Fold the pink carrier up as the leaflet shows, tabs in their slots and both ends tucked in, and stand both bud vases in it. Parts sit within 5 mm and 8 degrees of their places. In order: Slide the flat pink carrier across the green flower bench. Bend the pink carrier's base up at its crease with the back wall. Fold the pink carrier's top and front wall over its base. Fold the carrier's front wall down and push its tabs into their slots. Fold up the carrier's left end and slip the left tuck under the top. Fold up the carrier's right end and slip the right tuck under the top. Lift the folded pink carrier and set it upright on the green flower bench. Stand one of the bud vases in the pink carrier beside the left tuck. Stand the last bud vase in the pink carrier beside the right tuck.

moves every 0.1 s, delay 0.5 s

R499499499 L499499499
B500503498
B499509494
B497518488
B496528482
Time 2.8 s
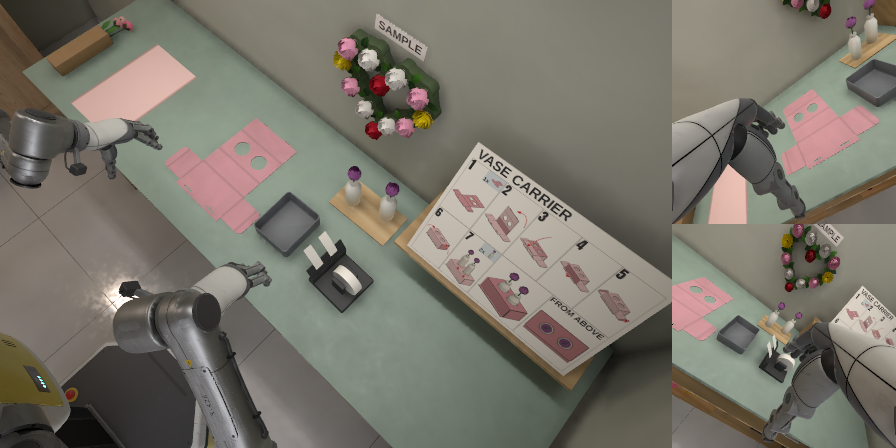C566 R452706300500600500566500575104t509490633i525612635m507613635r489613631e471695213 L382724385500600500433500425104t509510633i525388635m507387635r489387631e289707399

B495536476
B494544471
B494551466
B493557462
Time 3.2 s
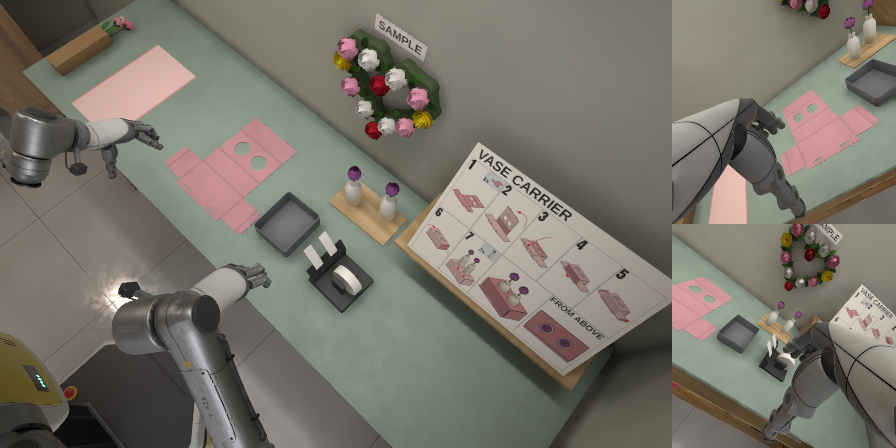C566 R451706299500600500567500574104t509490633i525612635m507613635r489613631e470695213 L382723386500600500433500426104t509510633i525388635m507387635r489387631e289707401

B493562459
B492567456
B492569455
B492569454
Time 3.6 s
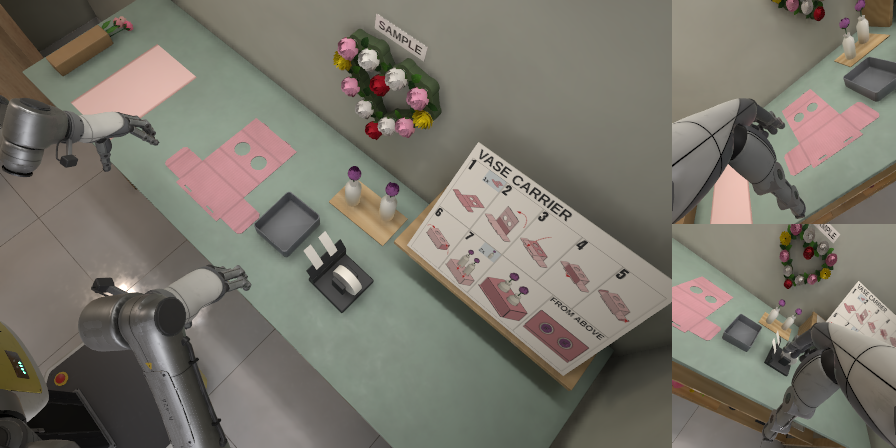C566 R440706299500600500573500569104t509490633i525612635m507613635r489613631e455695211 L378723390500600500427500432104t509510633i525388635m507387635r489387631e286707411

B493569454
R500500500 B493568455
B492565457
B492560460
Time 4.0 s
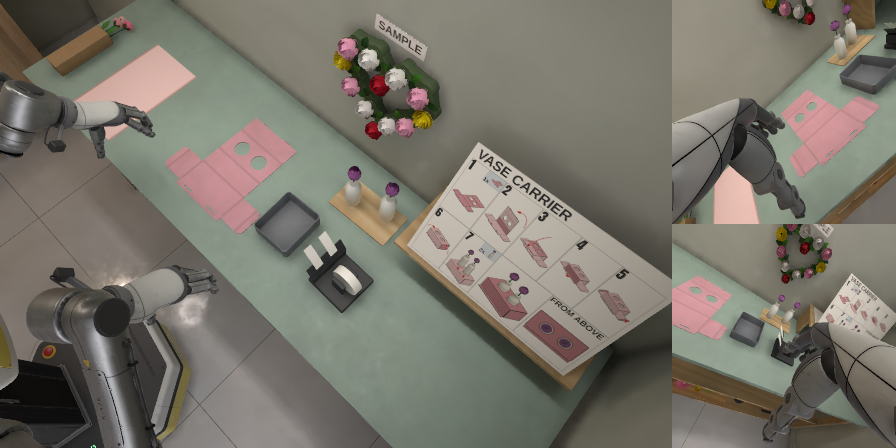C566 R424706300500600500581500559104t509490633i525612635m507613635r489613631e428695210 L374723398500600500419500441104t509510633i525388635m507387635r489387631e285707429

B493555463
B494549468
B495542473
B496533478
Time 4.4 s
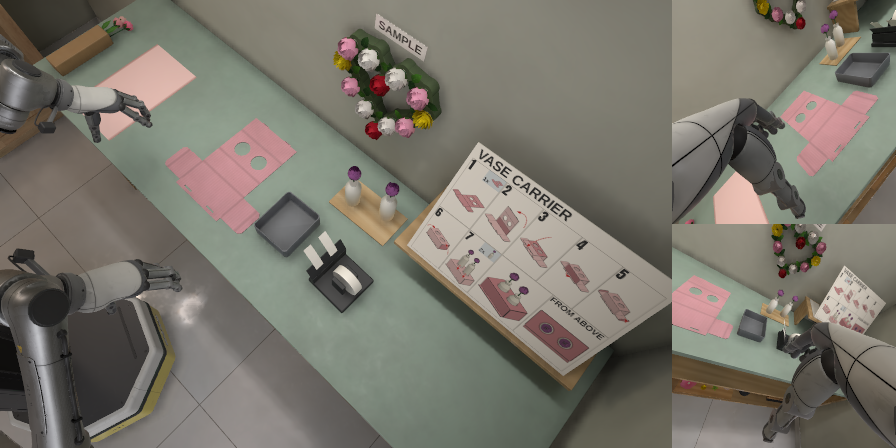C566 R406706303500600500588500547104t509490633i525612635m507613635r489613631e398695214 L370724407500600500412500453104t509510633i525388635m507387635r489387631e287707450

B497525483
B498516489
hold
hold
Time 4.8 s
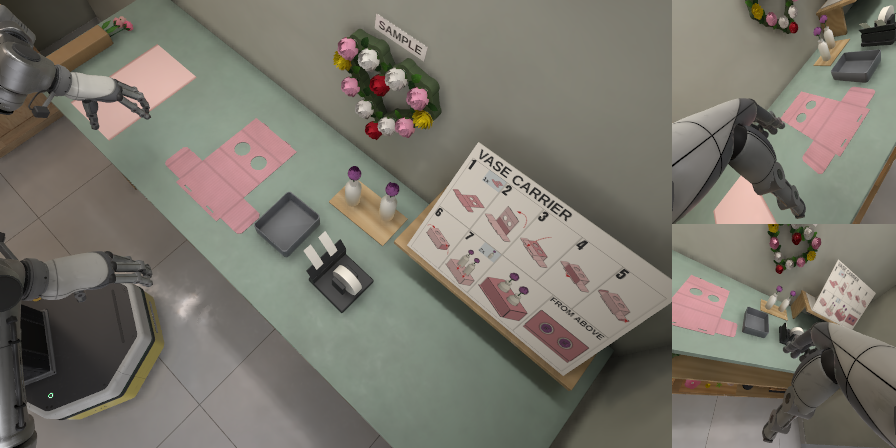C566 R393706307500600500593500538104t509490633i525612635m507613635r489613631e374695219 L367723414500600500407500462104t509510633i525388635m507387635r489387631e290707466

L500499498
hold
hold
hold
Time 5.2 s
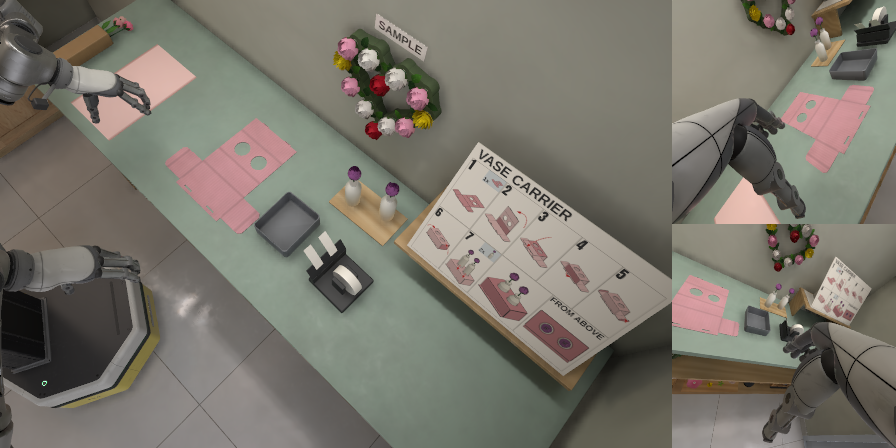C566 R387706309500600500594500534104t509490633i525612635m507613635r489613631e363695223 L367724418500600500406500467104t509510633i525388635m507387635r489387631e292707474

hold
hold
hold
R499496500e501498501 L499496500e501498500
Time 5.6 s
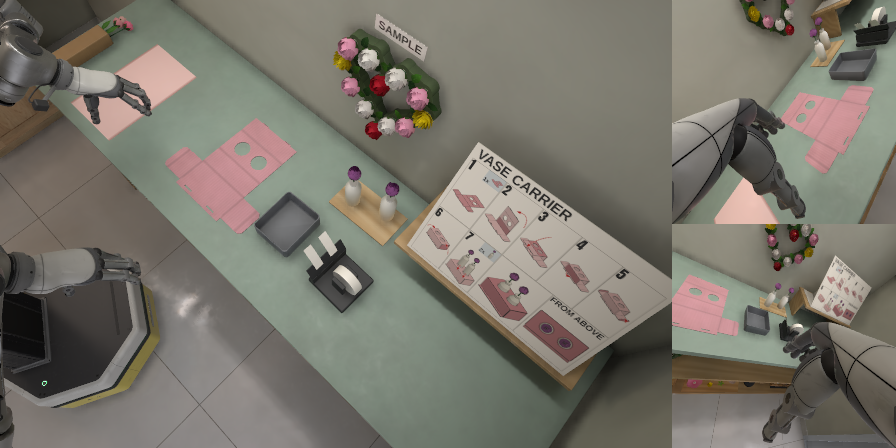C566 R388706309500600500594500534104t509490633i525612635m507613635r489613631e363695223 L367724417500600500406500466104t509510633i525388635m507387635r489387631e292707474

R499490500e501492501 L499490500e501492500
R498484500e501486501 L498484500e501486500
R498479500e501481501 L498479500e501481500
R498474500e501478502 L499474500e502477500
R499473500e502478503 L499473500e502478499
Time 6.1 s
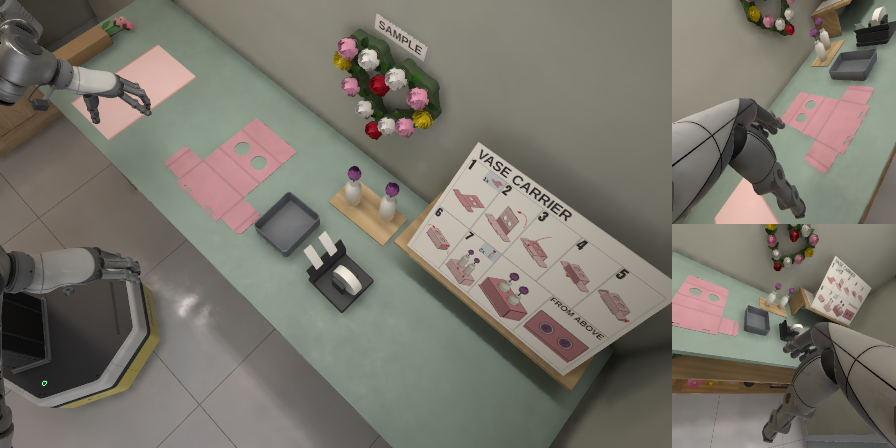C566 R388706309500600500594500534104t509490633i525612635m507613635r489613631e363695223 L367723417500600500406500466104t509510633i525388635m507387635r489387631e292707474

R499475500e502479503 L499475500e502479499
R499478500e501480502 L499477500e501479499
R499482500e501483501 L499481500e501483500
R498481500e501482501 L498481500e501483500
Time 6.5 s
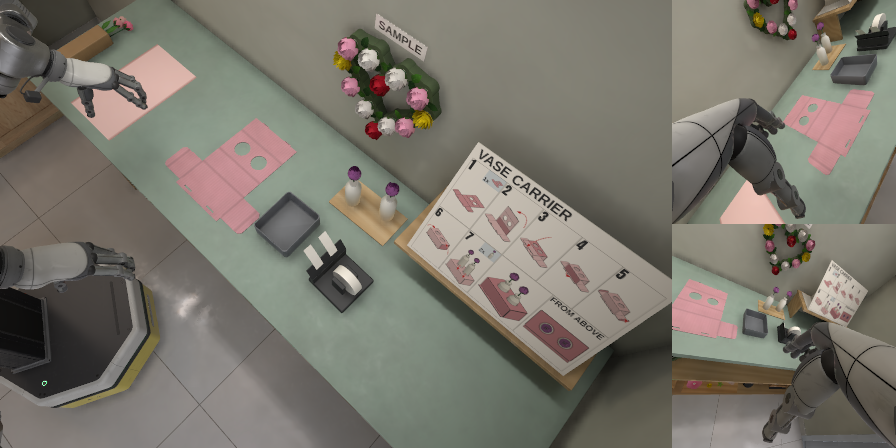C566 R388698309500600500594500534104t509490633i525612635m507613635r489613631e363689223 L367716417500600500406500466104t509510633i525388635m507387635r489387631e292701474

R498478500e501480501 L499479500e501480500
R499478500e501480501 L499478500e501480499
R499480500e501482501 L498480500e501482499
R499482500e501483501 L498482500e501483500
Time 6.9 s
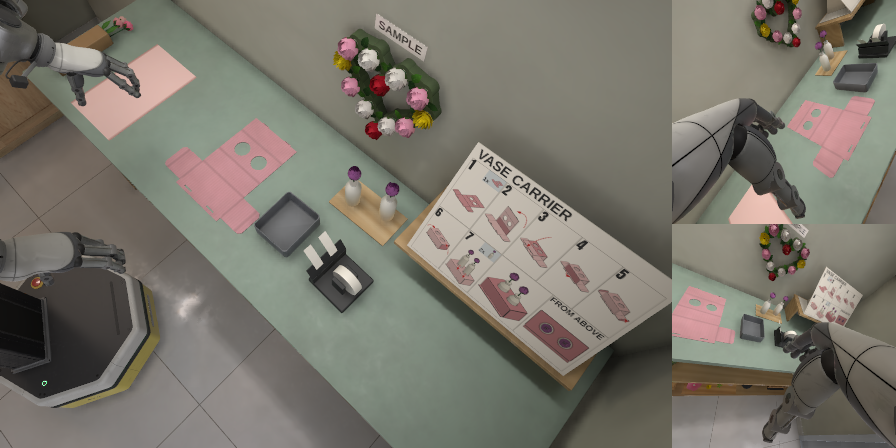C566 R388688309500600500594500534104t509490633i525612635m507613635r489613631e363679224 L367706417500600500406500466104t509510633i525388635m507387635r489387631e292691474

R498480500e501482501 L499480500e501482500
R498480500e501482501 L499480499e501481499
R499480500e501483501 L498480499e501482499
R499483500e501485501 L498483500e501485499
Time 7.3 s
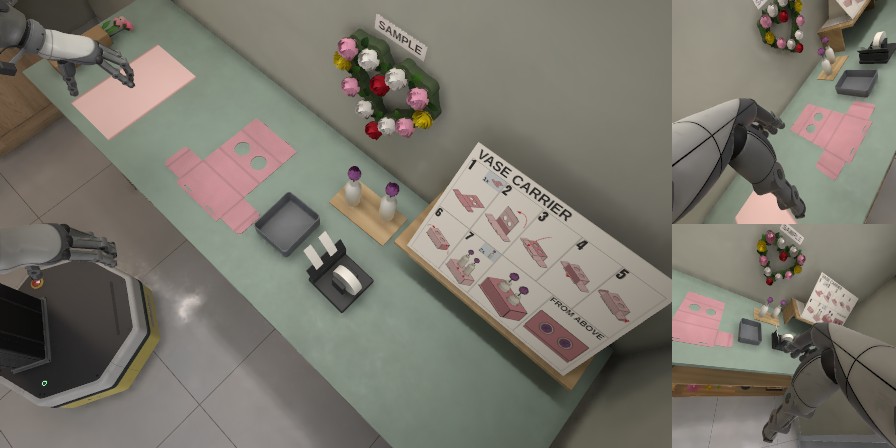C566 R388680309500600500594500534104t509490633i525612635m507613635r489613631e363670224 L367697417500600500406500466104t509510633i525388635m507387635r489387631e292683474

R498484500e501486501 L499484501e501486500
R498484500e501486501 L499484500e502486500
R499486500e501486500 L499486500e501487500
R499492500e501490499 L499492500e500491500
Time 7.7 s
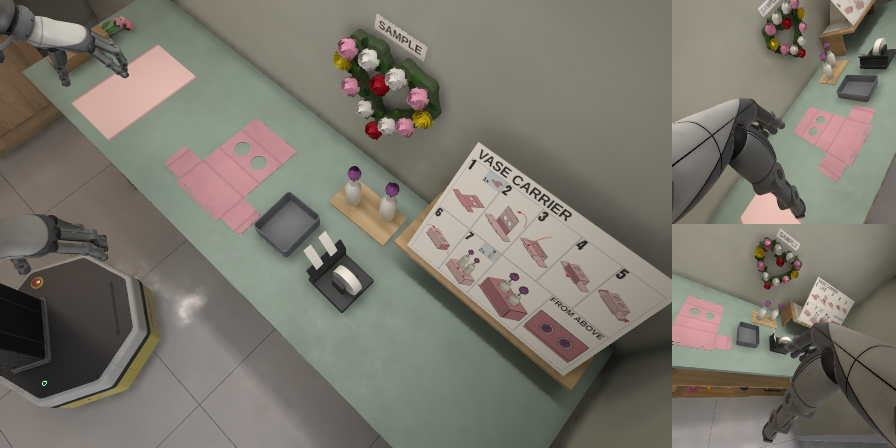C566 R388672309500600500594500534104t509490633i525612635m507613635r489613631e363662223 L367689417500600500406500466104t509510633i525388635m507387635r489387631e292674474

hold
L498500500
hold
hold
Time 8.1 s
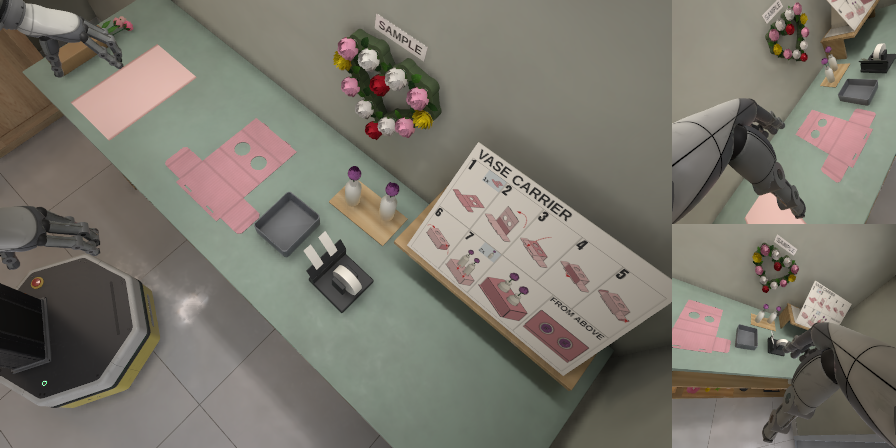C566 R388665309500600500594500534104t509490633i525612635m507613635r489613631e363655223 L367682417500600500406500466104t509510633i525388635m507387635r489387631e292667474

R498498500
R498499501
R497503505502500502500
R494510513506500506500
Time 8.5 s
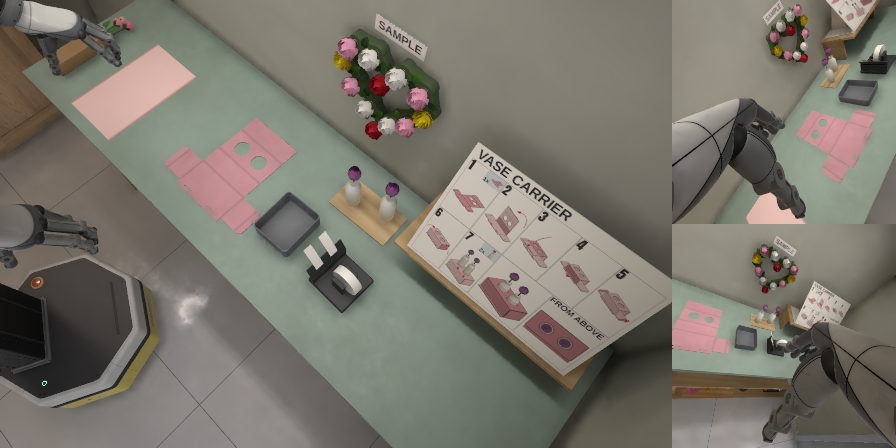C566 R388664309500600500594500534104t509490633i525612635m507613635r489613631e363653223 L367682417500600500406500467104t509510633i525388635m507387635r489387631e292665474

R490518522511501510500e505515504
R485525530516502515500e505521504
R478529537520503521500e507530507
R471531543523505527500e507536506
R465530547526509534500e505542506
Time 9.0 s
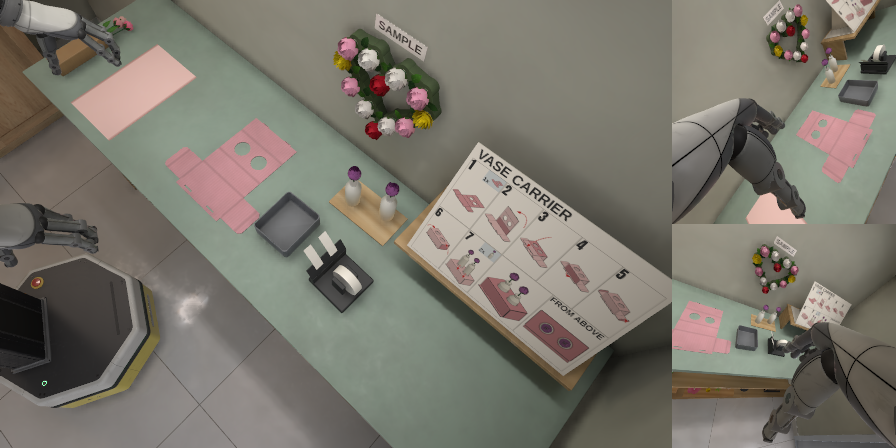C566 R387665310499600501594501534104t509490633i525612635m507613635r489613631e363653223 L367681417500600500406500466104t509510633i525388635m507387635r489387631e292665474

R460526548528513543500e502549507
R459519547528516551500e499557508
R462510544527519559500e493562506
R469502539524522568500e487566506
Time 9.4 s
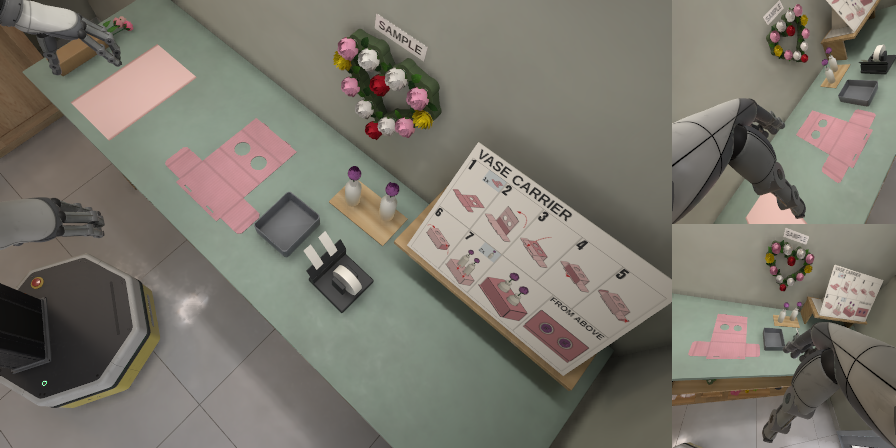C566 R381675323477595522593515533104t509490633i525612635m506613635r489613631e366662225 L367681417500600500406500466104t509510633i525388635m507387635r489387631e292665474

R481497531521524575500e479569505
R496498523518524581500e471572504
R511503515515523586500
R524514508512521589500
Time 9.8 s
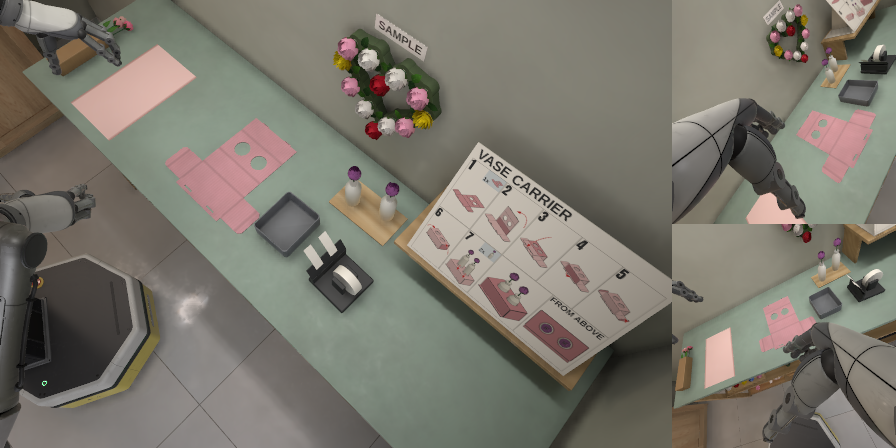C566 R363684345439552559577556531104t509490633i525612635m506613635r489613631e367681228 L367681417500600500406500466104t509510633i525388635m507387635r489387631e292665474

R533530501511519591500
R535546495512518592500
R531561490512517590500
R522572487513517585500
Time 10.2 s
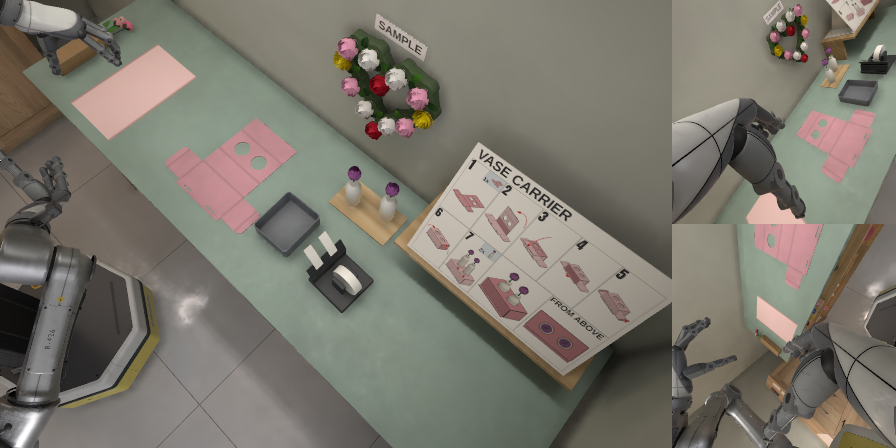C566 R355680360457465583501592539104t509490633i525612635m506613635r489613631e359709230 L367681417500600500406500466104t509510633i525388635m507387635r489387631e292665474

R511578484514517579500
R500578483514517573500e433536511
R491574483513517564500e439526510
R485565484511517555500e446519509
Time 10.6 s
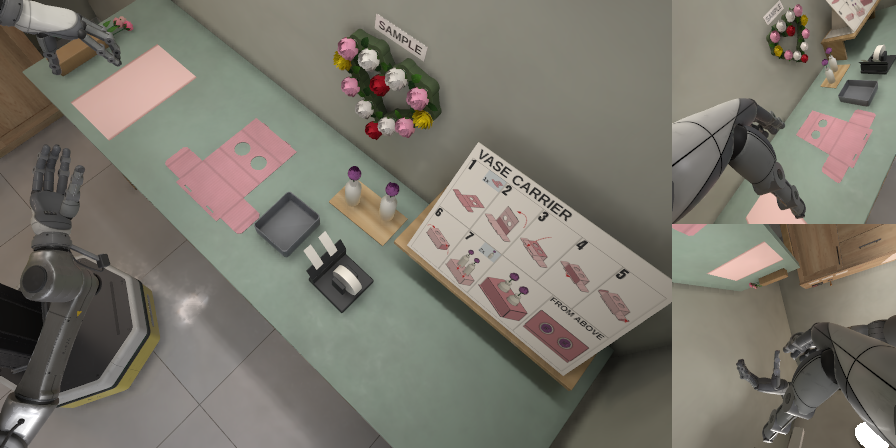C566 R372691361548455576425525561104t509490633i525612635m506613635r489613631e340735231 L367681417500600500406500466104t509510633i525388635m507387635r489387631e292665474

R481555485509516546500e453514509
R480545488507514537500e461510508
R481535490506511529500e470506506
R485524493504508520500e480504504
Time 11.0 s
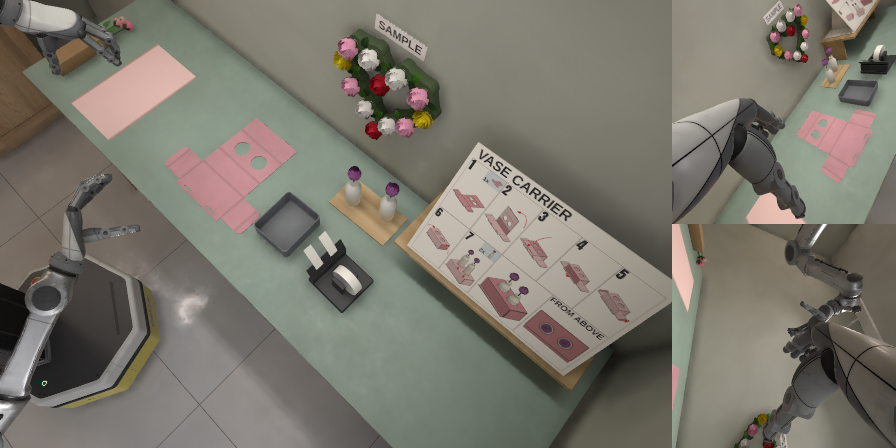C566 R380726354577526558468438571104t509490633i525612635m506613635r489613631e312752234 L367681417500600500406500466104t509510633i525388635m507387635r489387631e292665474

R491513496502505512500
R496505498
hold
hold
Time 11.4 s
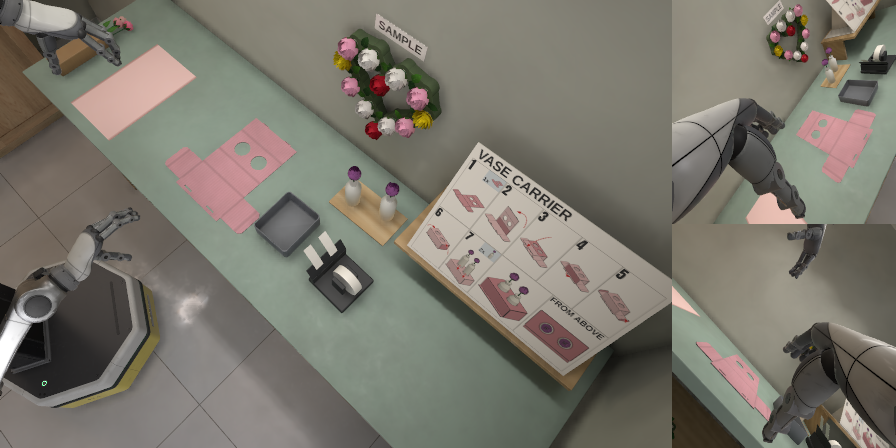C566 R372752348555567549533428561104t509490633i525612635m506613635r489613631e291758237 L367681417500600500406500466104t509510633i525388635m507387635r489387631e292665474

hold
hold
hold
R499498499
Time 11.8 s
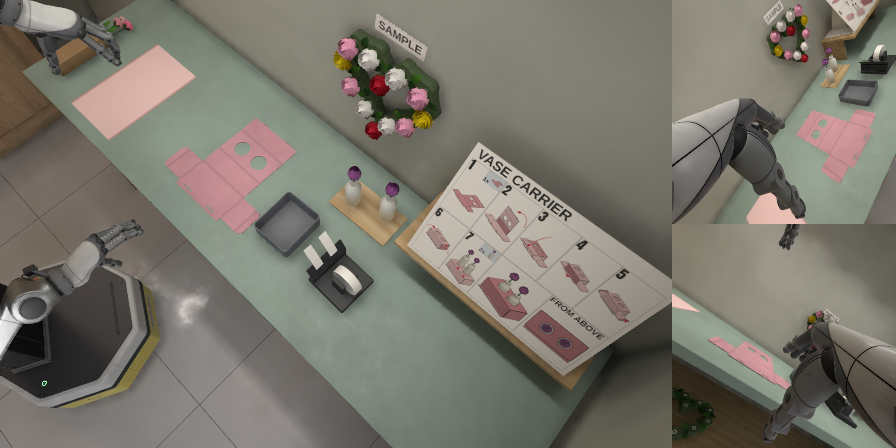C566 R368760346544575548551434555104t509490633i525612635m506613635r489613631e285759238 L367681417500600500406500466104t509510633i525388635m507387635r489387631e292665474

hold
R499499499
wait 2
R500503500t500503501i500497501m500497500r500497500 L512516500502505499500t500497501i500503501m500503500r500503500
R500507500t500505501m500498500 L525533501504510499500t501494501i500507501m500507500r500507500
R501509501t500515503i500492502m500496500r500497500 L531542502505512498500t501491500i500509500m500510500r500509500
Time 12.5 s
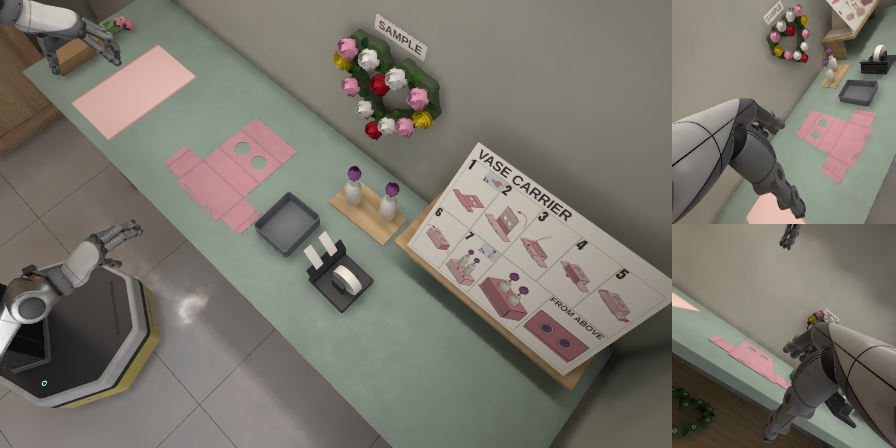C566 R368760346545575548551434555104t509490633i525612635m506613635r489613631e285759238 L367681417500600500406500466104t509510633i525388635m507387635r489387631e292665474

R501508501t500501500i500499500m500498500 L531542502504513498500t502490500i500510499m500510500r500510500
R500508501t500506501i500499500m500497500 L529541502504513497500t502491499i500509499m500510500r500510500
R500509500t499493498i500503499m500501500 L529541502505513497500t502491500i500510500m500510500r500511500
R500508500m500501500 L529540502505512497500t501495500i500506500m500505500r500505500
R500509501m500501500 L530541502504512497500t500499500i500501500m500501500r500504500e506521492
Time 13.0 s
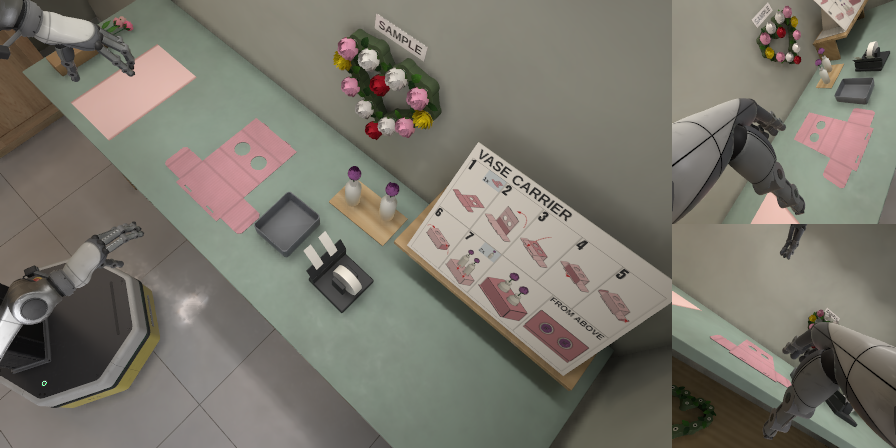C566 R368762346545576548551434555100t509494634i525610636m506611635r489611631e284760238 L374690418500600504403501475096t509505634i525394636m506392635r489392631e293670473

R500509501 L530541502504513497500t500492500i500504500m500502500e505521492
R500509501 L530541502505513497500t500499500i500501500m500502500e507521490
R500508501 L530541502505512497500t500496500i500503500e509520488
R500508501 L530541502504512497500t500501500i500499500m500501500e510519487
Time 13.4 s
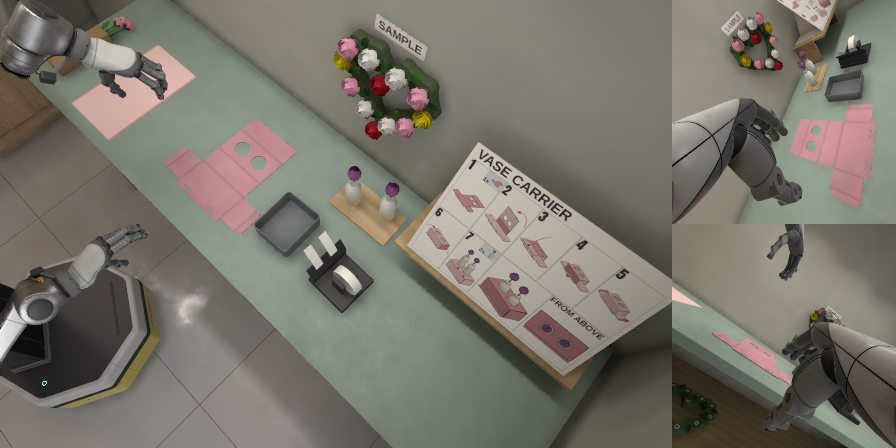C566 R368766347545575548551434555096t510497635i525608636m506609635r489610631e283760240 L388708420504599510400505495071t511493634i525406635m506405635r489405631e295681471

R501509500 L529541502504513497500e511518486
R501508500 L529541502504513497500t500501500i500499500e513517484
R500508501 L530540502505512497500e514515482
R500509501 L530540503505512497500
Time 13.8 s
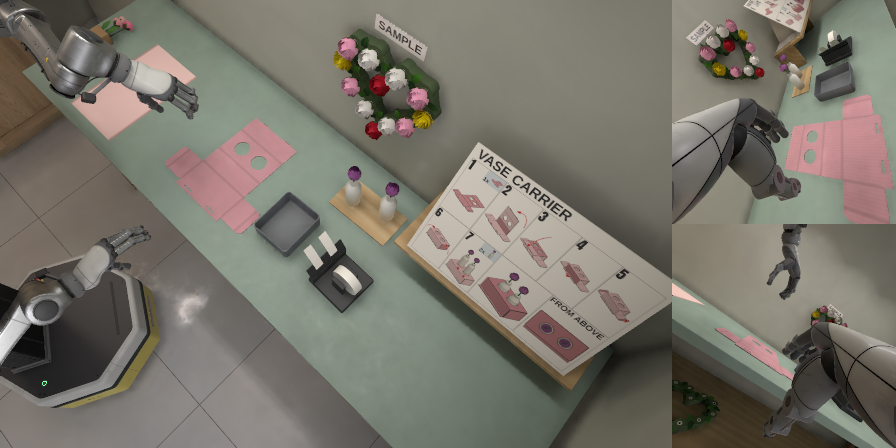C566 R369770347545575548551434555100t509493633i525609636m506609635r489610631e281761241 L401726421508598516401506513065t512489634i525409635m506407635r489407631e299689467

R501508501 L530540503504513497500
R501508500 L530540503504513497500
R500508501 L530540502505512496500
R500508501 L527537502505511497500
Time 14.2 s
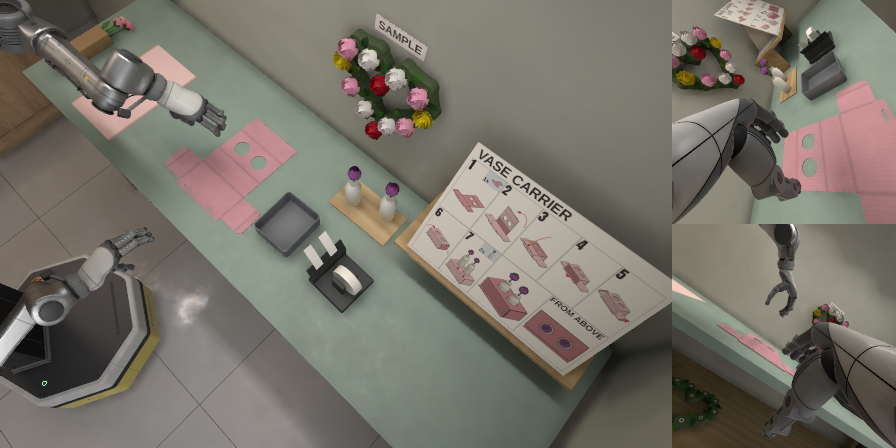C566 R369774348545575548551434555100t509493633i525609636m506609635r489610631e279761243 L414744423514597519405507532065t512489634i525408635m506408635r489407631e304696462

R500505500 L516523501503507498500
L506506501501503498500
R498499500
hold
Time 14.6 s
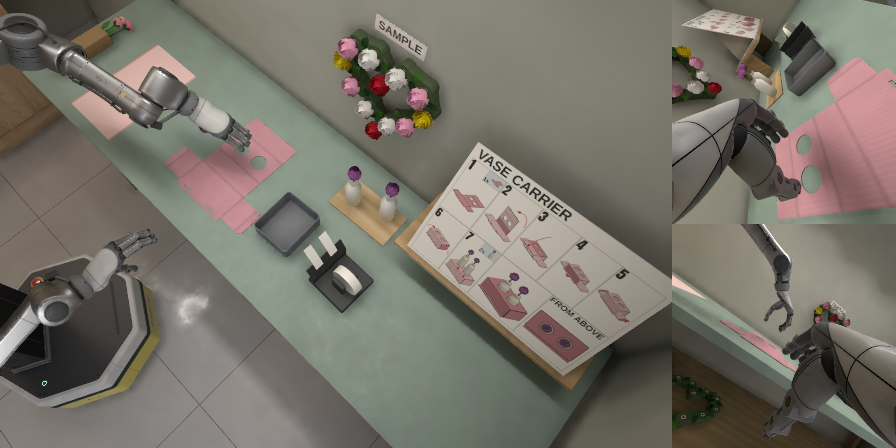C566 R370778348545575548551434555100t509493633i525609636m506609635r489610631e278762245 L428761424520595522413507549065t512490634i525408635m506408635r489407631e312701452

hold
hold
L499499498
L498498498
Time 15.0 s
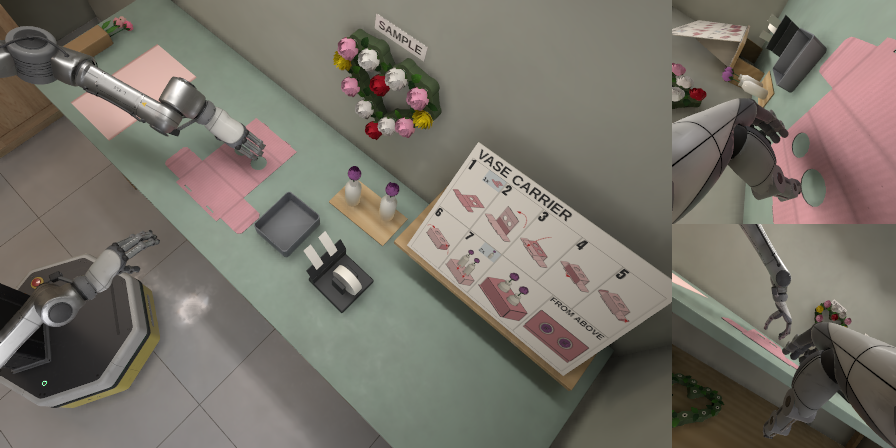C566 R370780348545575548551434555100t509493633i525609636m506609635r489610631e277762246 L434770425524594524418507557065t512490634i525408635m506408635r489407631e318702444

hold
hold
hold
R500510500 L501517502
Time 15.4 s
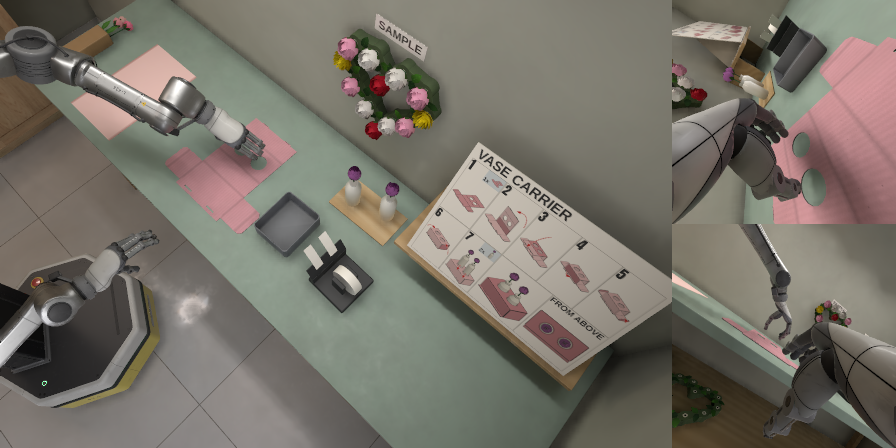C566 R370780349545575548551434555100t509493633i525609636m506609635r489610631e277762246 L434770425525594524418507557065t512490634i525408635m506408635r489407631e318703444

R500520500 L503532504
R500524500 L501528502
R500523501 L498513498
R500523501 L487504488
R501523501 L476504476
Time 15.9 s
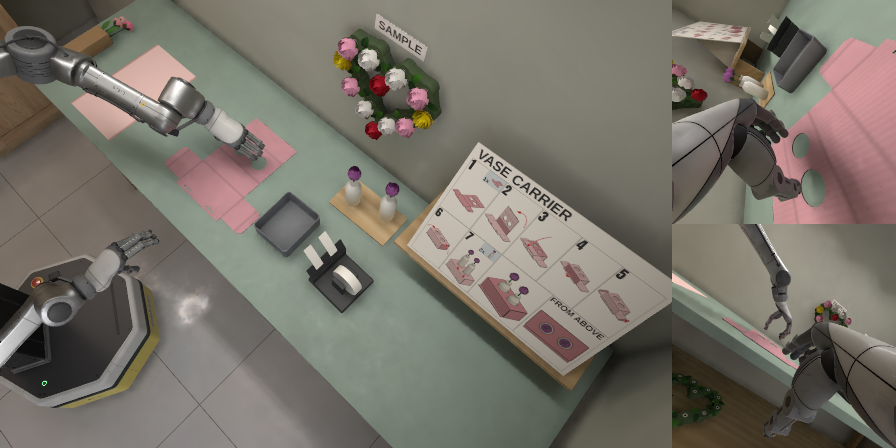C566 R370780349545575548551434555100t509493633i525609636m506609635r489610631e277762246 L434770425525594524418507557065t512490634i525408635m506408635r489407631e318703444

R502522502 L471504472
R503519505 L471504470e481517511
R509513509 L471503470
R513506513 L471503470
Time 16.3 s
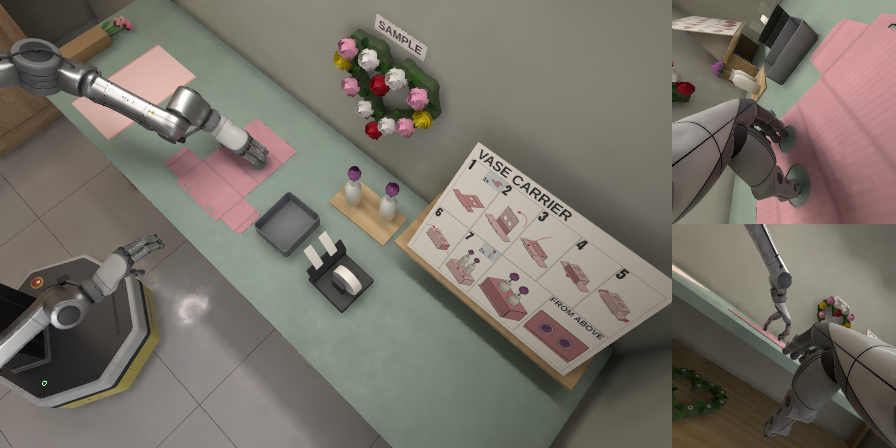C566 R370789349545575548551434555100t509493633i525609636m506609635r489610631e274763250 L435779426525594524418507557065t512490634i525408635m506408635r489407631e320707439

R509502509 L471503471
L473503472
R499499500 L480503479t500500501
L489502488
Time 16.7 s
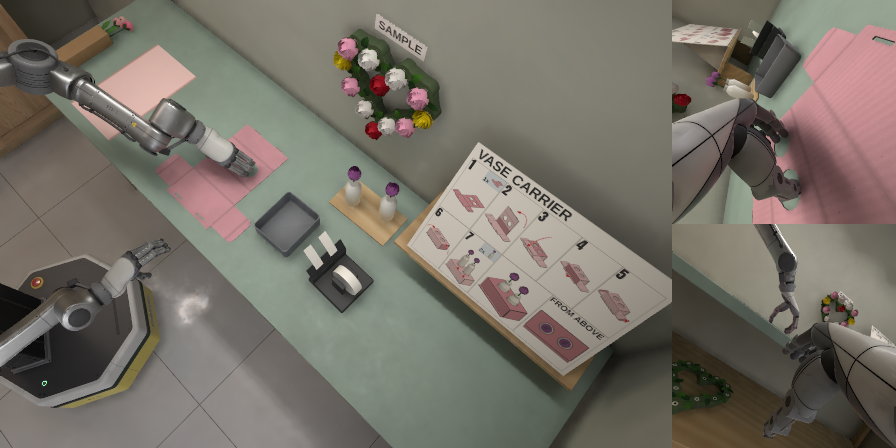C566 R371799350545575548551434555100t509493633i525609636m506609635r489610631e272765256 L425779415525594525418506557066t512490634i525408635m506408635r489407631e312713444

L496498496
L498493499t500499500
L494492497495502504500t500498500i500502500m500501500
L488494492492504508500t500493499i500505500m500503500
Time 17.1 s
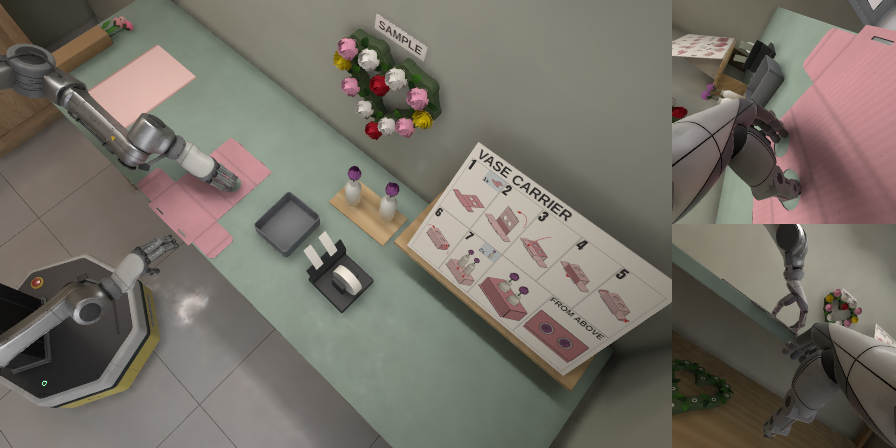C566 R375801354545575548551434555100t509493633i525609636m506609635r489610631e276766260 L414779403525594525418506557066t512490634i525408635m506408635r489407631e305719446

L486496490491505510500t500500499i500499500m500501500
L486498490491505511500i500498500m500499500
L486498490490505511500
L486499490490505511500
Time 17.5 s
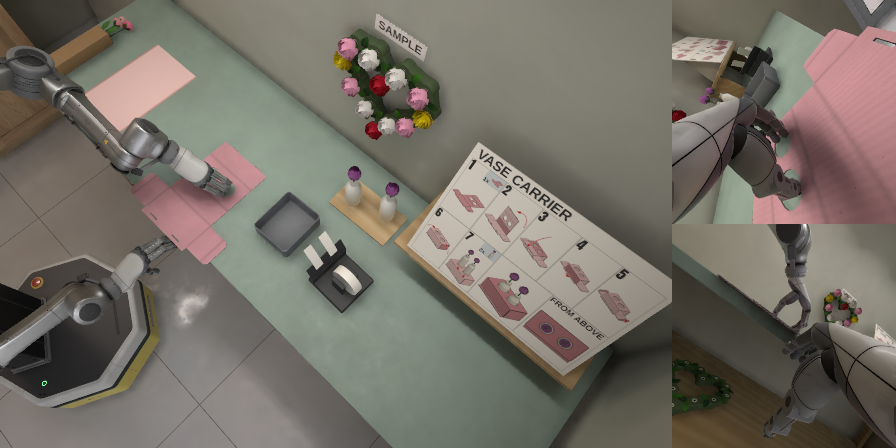C566 R375801354545575548551434555100t509493633i525609636m506609635r489610631e276766260 L411778401524594524418507557066t512490635i525408635m506408635r489407631e304720447

L486499490491505511500
L486498490491505511500
L491498493494503507500
hold
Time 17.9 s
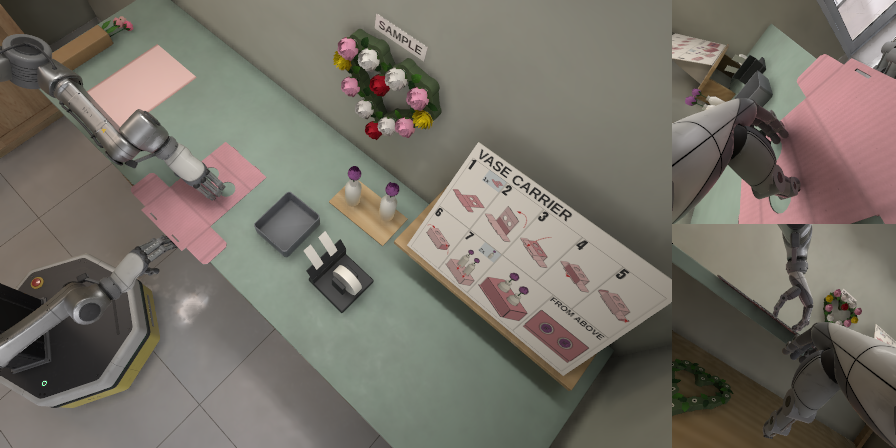C566 R375801354545575548551434555100t509493633i525609636m506609635r489610631e276766260 L406777396513599511422503562063t512488634i525409635m506409635r489407631e306714450

hold
hold
R501498505 L499504500
R503496509 L500509500500500501500
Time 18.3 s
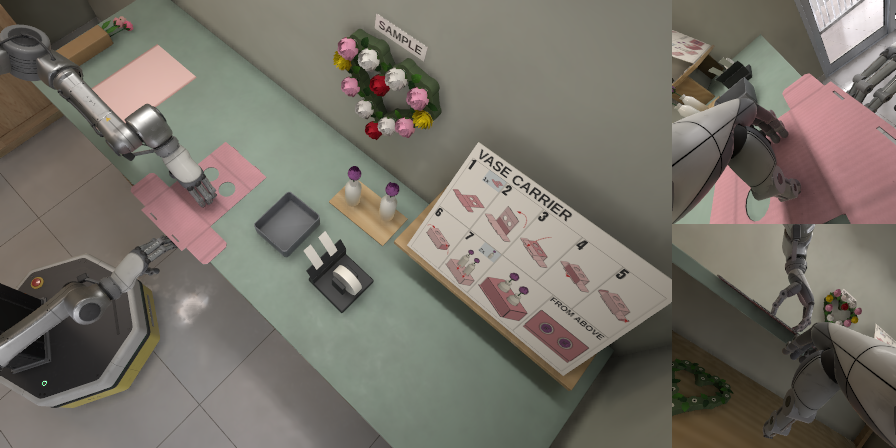C566 R375801354545575548551434555100t509493633i525609636m506609635r489610631e276766260 L400777392498600497426501567065t512489633i525409635m506408635r489407631e308708452

R503489507 L500508500e503500496
R501481503
R501474501
R502470501 Lt500501501m500498502
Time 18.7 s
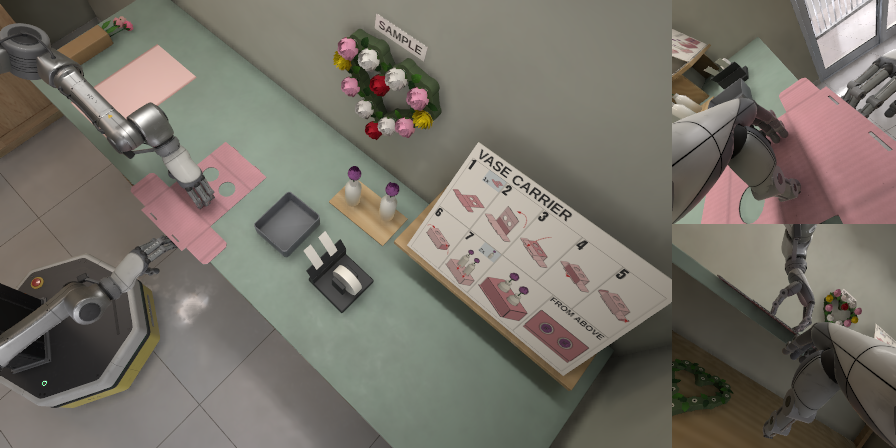C566 R375801354545575548551434555100t509493633i525609636m506609635r489610631e276766260 L399777391496600495427500568065t512489633i525409635m506408635r489407631e308708452

R503468504 Lm500497502
R506469506m500504499
R508471509 Lm499496502
R511473512m500505499
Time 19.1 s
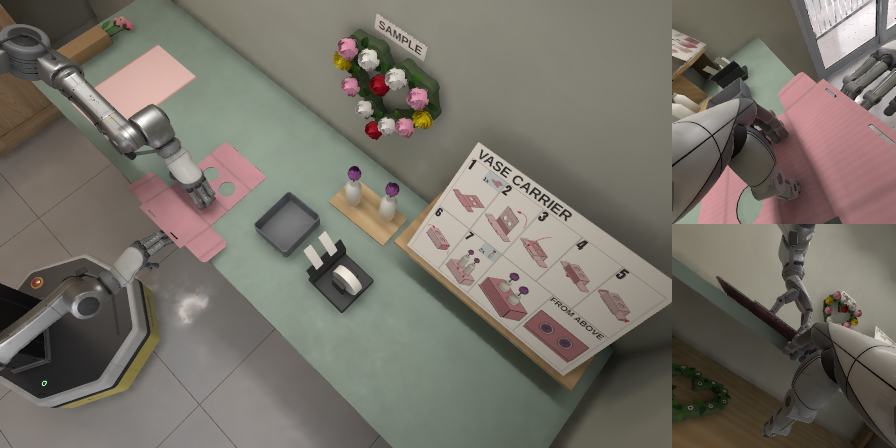C566 R376795357545575548551434555099t509493633i525609636m506608636r489610631e278766261 L399779391496600495427501568064t512489633i525409635m507410634r489407631e309708451

R513476515e531498503 Lm499495502
R516479517m500505499e532498507
R518483519e529498513 Lm499494502
R518487520e525498517 Lt500502499
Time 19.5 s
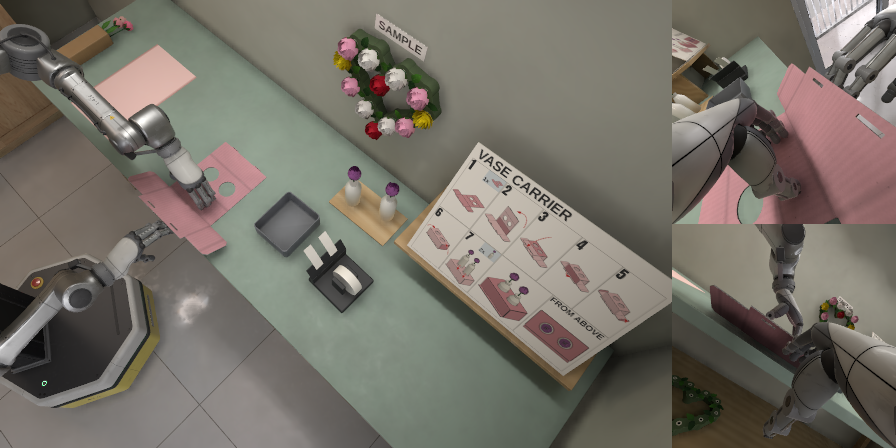C566 R378782358545576548551435555099t509493633i525609636m506607636r489610631e284765257 L399779391496600495427500568064t512489634i525409635m507410635r489407631e309708451

R514491516m500505500e519499515
R511496512e514499512 L499505502m499493502
R509497510i500502499e511499511 L502505505
R509499510e509499511 L505504508t500499500
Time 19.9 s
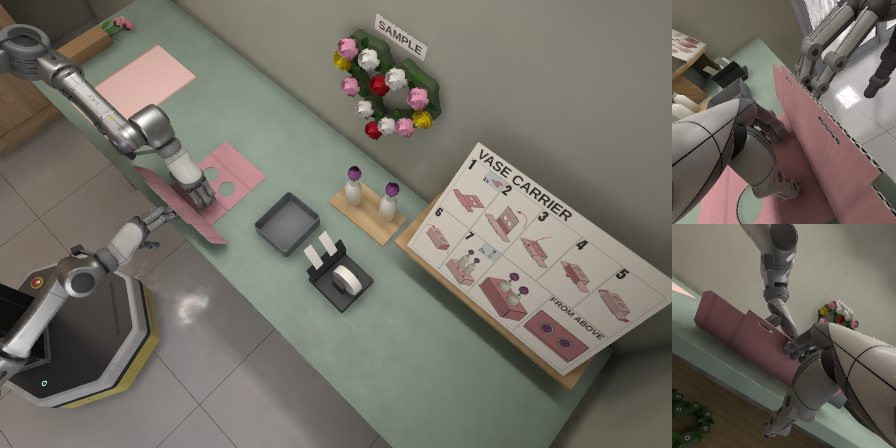C566 R384773365545576548551434555100t509493633i525609636m506608635r489610631e295765258 L399779391496600495427501568063t512489634i525409635m507410635r489407631e309708451

R509500509m501502500e509499511 L507503509
R506500507e507499507 L507503509m500495502
R494501495e496501495 L504503506
R481502481m501501499e484502482 L500504502501499501500
